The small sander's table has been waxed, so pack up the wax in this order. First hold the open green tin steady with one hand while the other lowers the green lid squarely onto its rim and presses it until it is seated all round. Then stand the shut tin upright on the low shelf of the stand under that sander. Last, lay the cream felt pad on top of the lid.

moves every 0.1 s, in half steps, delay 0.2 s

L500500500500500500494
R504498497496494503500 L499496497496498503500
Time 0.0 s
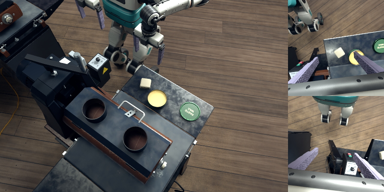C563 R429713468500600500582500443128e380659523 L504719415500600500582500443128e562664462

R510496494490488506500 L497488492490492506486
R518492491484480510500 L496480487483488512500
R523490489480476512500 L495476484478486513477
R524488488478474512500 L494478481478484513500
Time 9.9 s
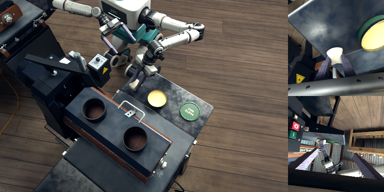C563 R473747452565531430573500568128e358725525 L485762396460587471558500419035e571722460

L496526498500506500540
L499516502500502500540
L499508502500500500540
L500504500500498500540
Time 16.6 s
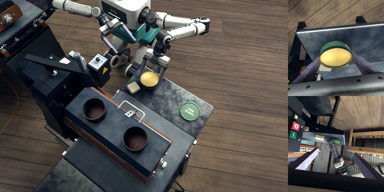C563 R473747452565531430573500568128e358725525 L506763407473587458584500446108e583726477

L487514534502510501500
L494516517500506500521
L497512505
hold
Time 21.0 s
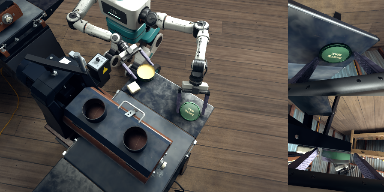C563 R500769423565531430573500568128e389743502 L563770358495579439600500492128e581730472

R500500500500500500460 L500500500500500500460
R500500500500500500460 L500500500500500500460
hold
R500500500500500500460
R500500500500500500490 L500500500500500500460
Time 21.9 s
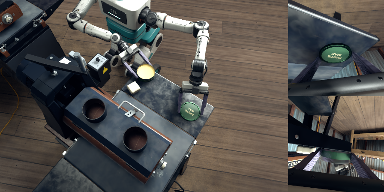C563 R500769423565531430573500568105e389744502 L563770359495579439600500492114e581730472

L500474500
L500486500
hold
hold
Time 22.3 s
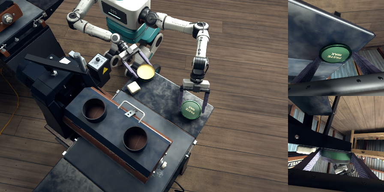C563 R500769423565531430573500568105e389744502 L563764359495579439600500492115e581731471

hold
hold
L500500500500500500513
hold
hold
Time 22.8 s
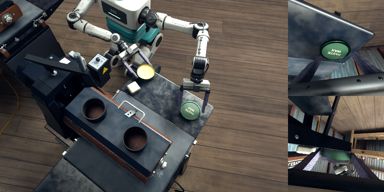C563 R500769423565531430573500568105e389744502 L563763359495579439600500492115e581731471

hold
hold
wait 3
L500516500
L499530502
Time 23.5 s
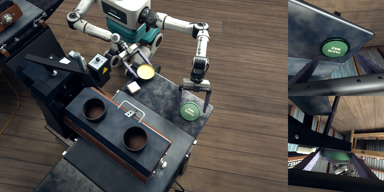C563 R500769423565531430573500568105e389744502 L563763359495579439600500492128e581731471

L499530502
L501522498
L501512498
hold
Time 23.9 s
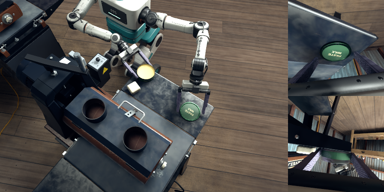C563 R500769423565531430573500568105e389744502 L563768359495579439600500492128e581730472

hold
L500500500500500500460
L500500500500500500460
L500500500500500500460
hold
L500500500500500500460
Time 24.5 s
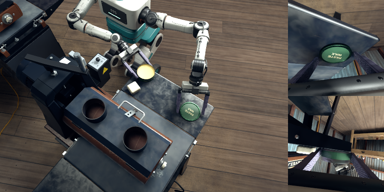C563 R500769423565531430573500568105e389744502 L563770358495579439600500492128e581731472

L500500500500500500490
L500498500500500500490
L500486500500500500490
L500474500
L500472500
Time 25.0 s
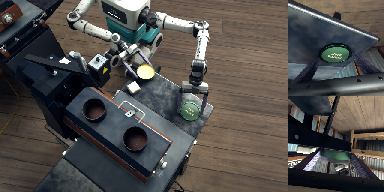C563 R500769423565531430573500568105e389744502 L563770358495579439600500492114e581731472

L500476500
L500486500
hold
hold
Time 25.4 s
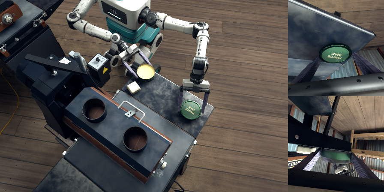C563 R500769423565531430573500568105e389744502 L563764358495579439600500492114e581731471

L487492512500506500500
L472482524500512500500
L459474537503516499500
L447470547504520500500
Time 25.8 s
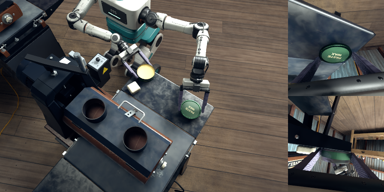C563 R500769423565531430573500568105e389744502 L562763359494579439600500490114e581731471

L438474556504524500500
L433482562504528500500
L425490568504530500500
L420496574504532500500
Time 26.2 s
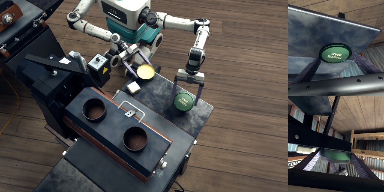C563 R500769423565531430573500568105e389744502 L551757370486580442597500476114e583728476

L419500576505534498500
L417502575505534498500
L417502575505534498500
L420500574505532498500
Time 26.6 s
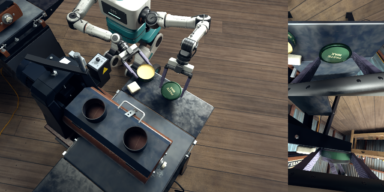C563 R500769423565531430573500568105e389744502 L534756386474582449588499453114e585727482

L422502575505532498500
L420502574505534498500
L426500570504532497500
L434502563503528499500
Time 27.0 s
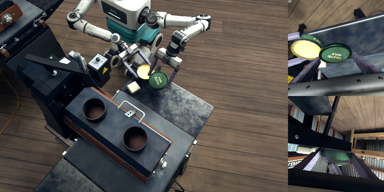C563 R500769423565531430573500568105e389744502 L516756402464584459574499433114e585728483

L448510550503522499500
L462516535503514499500
L479518519502508501500
L494518508
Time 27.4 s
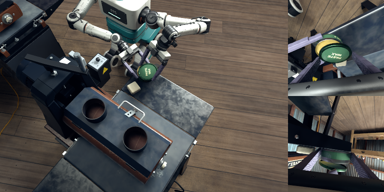C563 R500769423565531430573500568105e389744502 L502757416458586469558499419114e584730479

L504510504
L510504507
L512502508
L511500505
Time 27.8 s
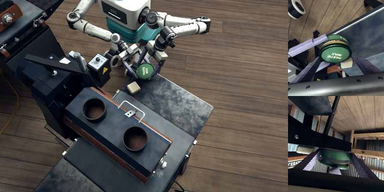C563 R500769423565531430573500568105e389744502 L499760419457586471556500417114e585730481

L507502504498500504500
L505502503495500506500
L505504503494500508500
L502504501495500509500
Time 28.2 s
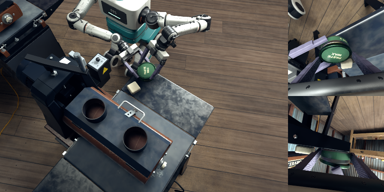C563 R501769423565531431572500569105e389743502 L501761420455584470555500417114e586729485

L500504500496500507500
L500504500496500504500
hold
hold
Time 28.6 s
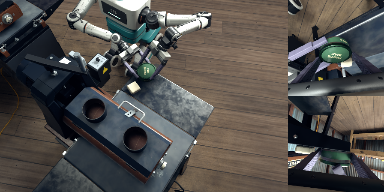C563 R501769423565531431573500569105e389743502 L501762420449580467555501417114e588730491

L499506497
L497510496
L497516496
L498520499
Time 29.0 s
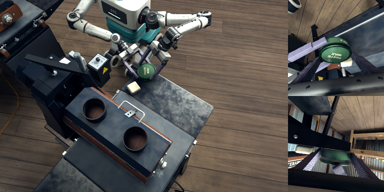C563 R501769423565531431573500569105e389743502 L501762420448579466555500417114e588730493

L500526500
L500530500
hold
hold
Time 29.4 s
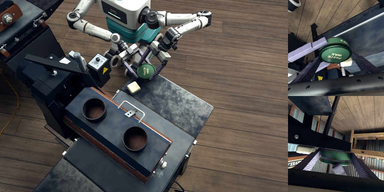C563 R501769423565531431573500568105e389743502 L500762420447577465556500417114e588730493

hold
L500514500
hold
L500508500
L500502500502500496514
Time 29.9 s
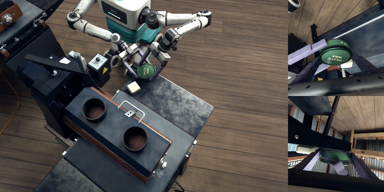C563 R501769423565531430573500568105e389744502 L500764420448578465556500417114e588730494

hold
hold
L500502500
hold
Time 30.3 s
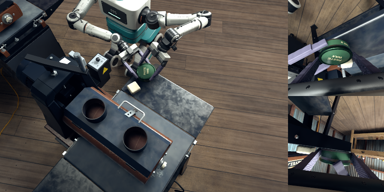C563 R500769423565531430573500568105e389744502 L500764420449579465556500417114e588730493

hold
L500498500
L500486500
L498476499
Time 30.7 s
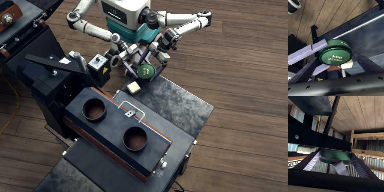C563 R500769423565531430573500568105e389743502 L500764420449579466555500417128e588730493

L496474498
L498478499
L501486498
L500496500
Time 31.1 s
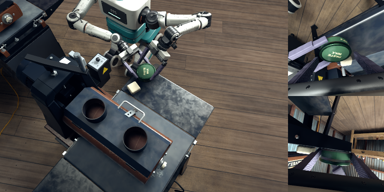C563 R500769423565531430573500568105e389743502 L500760420449579466556500417128e588730491

hold
L500500500499500502460
L500500500499500502460
L500500500500500500460
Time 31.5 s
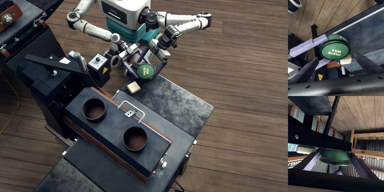C563 R500769423565531430573500568105e389744502 L500758420449579466556500417128e587730490

hold
L500500500500500500470
hold
L500502500
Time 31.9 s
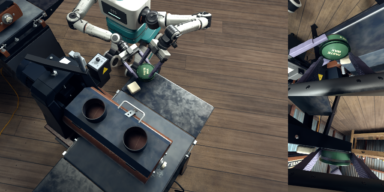C563 R500769423564531430573500568105e389744502 L500758420449579465556500417087e587730490

L500508500
L500512500
L500512500
L500514500
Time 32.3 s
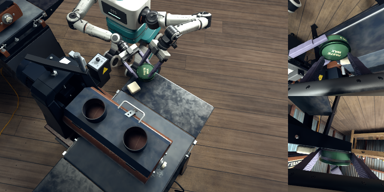C563 R500769423564531430573500568105e389744502 L500759420449579466556500417084e588730491

L500518500
L500524500
L500528500
L500534500
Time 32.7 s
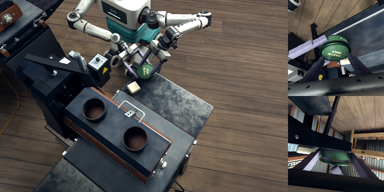C563 R500769423564531430573500568105e389743502 L500760420448577465556500417084e588730492

L500538500
L500540500
L500542500
hold
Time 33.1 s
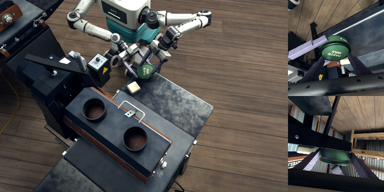C563 R500769423564531430573500568105e389743502 L500760420446576464556500417084e588730493

hold
L500520500
L500502500
L500492500
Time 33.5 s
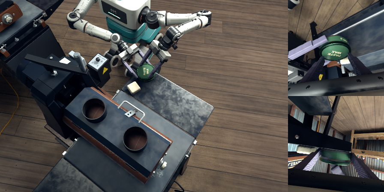C563 R500769423564531430573500568105e389744502 L500760420446576464556500417084e588730494

R500500500500498500523 L500488500502500496540
L500492500501500498540
L500498500500500500540
L500500500500500500540
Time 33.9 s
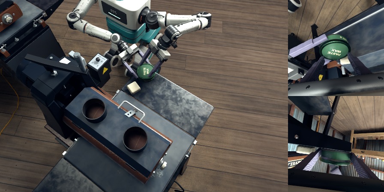C563 R500769423565531431573500569105e389744502 L500758420449579466556500417084e587730490

L500500500500500500530
R500500500
hold
hold
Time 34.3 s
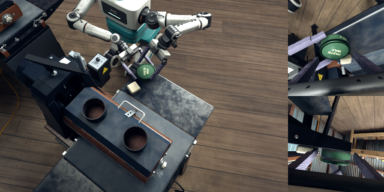C563 R500769423565531431573500569128e389743502 L500758420449579466556500417124e587730490

L500502500
L500512500
L500522500
L500520500
L500516500
